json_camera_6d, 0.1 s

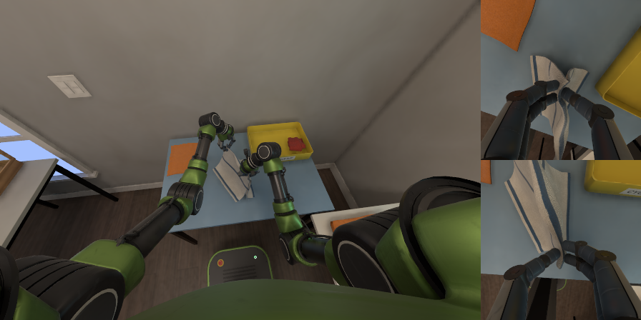R 39 70 816, -2 38 93, 95 -28 13, 2, tips 0 -9 143, 12 10 145, -12 11 145. L -74 -73 915, 0 56 83, 86 -42 28, 1, tips 0 8 145, 12 -10 146, -12 -11 147. Base. Head -8 56. Camera 1698, 0 -56 -83
{"right": {"position": [0.039, 0.070, 0.816], "rotation": [-0.306, -0.884, 0.353, 0.952, -0.277, 0.132], "gripper": 0.002, "thumb": [0.000, -0.009, 0.143], "index": [0.012, 0.010, 0.145], "middle": [-0.012, 0.011, 0.145]}, "left": {"position": [-0.074, -0.073, 0.915], "rotation": [-0.503, -0.716, 0.485, 0.864, -0.418, 0.280], "gripper": 0.001, "thumb": [0.000, 0.008, 0.145], "index": [0.012, -0.010, 0.146], "middle": [-0.012, -0.011, 0.147]}, "base": [0.000, 0.000, 0.000], "head": [-0.138, 0.978]}

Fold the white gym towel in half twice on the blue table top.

{"right": {"position": [0.063, 0.013, 0.812], "rotation": [-0.369, -0.898, 0.238, 0.929, -0.346, 0.134], "gripper": 0.000, "thumb": [0.000, -0.003, 0.140], "index": [0.012, 0.004, 0.143], "middle": [-0.012, 0.005, 0.142]}, "left": {"position": [-0.073, -0.118, 0.903], "rotation": [-0.632, -0.645, 0.430, 0.775, -0.527, 0.349], "gripper": 0.000, "thumb": [0.000, -0.005, 0.139], "index": [0.012, -0.001, 0.142], "middle": [-0.012, 0.001, 0.142]}, "base": [0.000, 0.000, 0.000], "head": [-0.139, 0.978]}
